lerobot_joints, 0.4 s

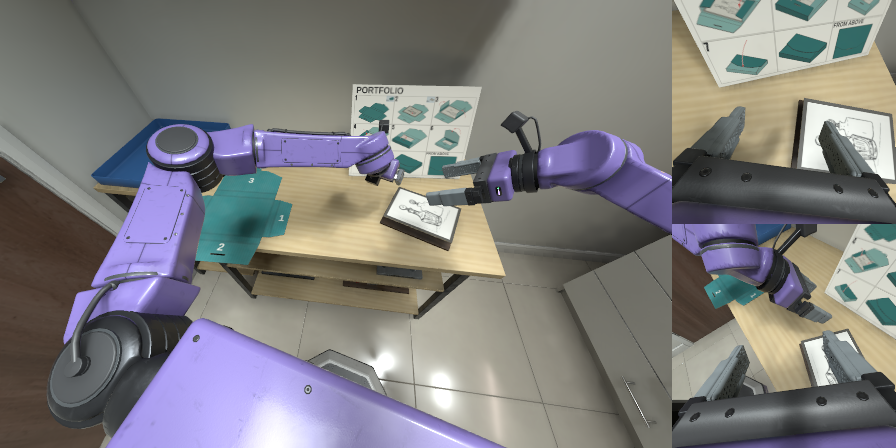R joints 119 53 68 105 127 51 -55, 528 -70 253, 18 78 -60, 97 -25 -2, 94. L joints 102 30 76 94 44 71 46, 647 68 142, 64 -10 -76, -15 -99 0, 94. Torso joints 659. Base. Camera 120 25 586, 56 20 -80, 34 -94 0
{"right_j1.pos": 119.3, "right_j2.pos": 53.3, "right_j3.pos": 68.4, "right_j4.pos": 105.1, "right_j5.pos": 127.1, "right_j6.pos": 51.0, "right_j7.pos": -55.3, "right_grip.pos": 100, "left_j1.pos": 102.3, "left_j2.pos": 30.0, "left_j3.pos": 76.0, "left_j4.pos": 93.6, "left_j5.pos": 44.5, "left_j6.pos": 70.8, "left_j7.pos": 45.6, "left_grip.pos": 100, "t1.pos": 659.5, "forward.pos": 0.0, "left.pos": 0.0, "turn_left.pos": 0.0}

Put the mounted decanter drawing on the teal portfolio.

{"right_j1.pos": 130.2, "right_j2.pos": 48.5, "right_j3.pos": 51.3, "right_j4.pos": 107.6, "right_j5.pos": 110.6, "right_j6.pos": 50.5, "right_j7.pos": -20.4, "right_grip.pos": 20, "left_j1.pos": 97.8, "left_j2.pos": 26.8, "left_j3.pos": 74.5, "left_j4.pos": 90.2, "left_j5.pos": 41.0, "left_j6.pos": 67.5, "left_j7.pos": 49.5, "left_grip.pos": 17, "t1.pos": 659.5, "forward.pos": 0.0, "left.pos": 0.0, "turn_left.pos": 0.0}
